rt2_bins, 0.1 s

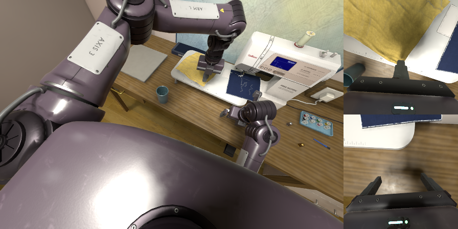R 446 -178 804, 31 0 -95, 0 -100 0, 110. L 583 25 869, 4 1 -100, 12 -99 0, 0. Camera 114 23 1335, 40 17 -90, 38 -93 0

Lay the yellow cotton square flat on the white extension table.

0 128 128 128 128 128 128 0 120 129 140 129 118 129 162
